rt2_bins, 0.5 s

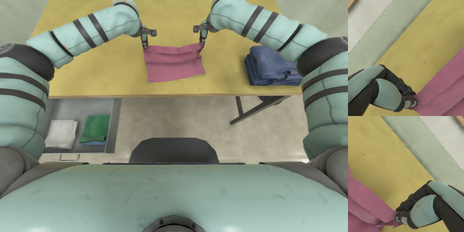R 635 -133 913, 0 0 -100, 100 5 0, 0, tips 13 32 105, 18 41 105, 4 38 105. L 624 134 904, 0 -1 -100, -100 -2 0, 0, tips 13 -31 105, 18 -41 105, 3 -38 105. Base. Head 0 63. Camera 128 0 1321, 32 0 -95, 0 -100 0

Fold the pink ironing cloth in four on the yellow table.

0 156 132 129 128 128 141 255 128 128 128 128 128 128 128 128 128 138 132 134 129 128 146 254 128 128 128 128 128 128 128 128 128 128 128 128 128 128
